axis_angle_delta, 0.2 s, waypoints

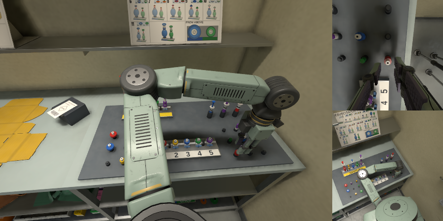R 548 -274 81, 0 1 -100, -99 -11 0, 28. Base. Camera 239 3 534, 74 3 -67, 4 -100 0

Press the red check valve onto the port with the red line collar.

position: 0.0 0.0 -0.4; rotation: -0.67 -0.01 -0.74 0.7
base: 0.0 0.0 0.0
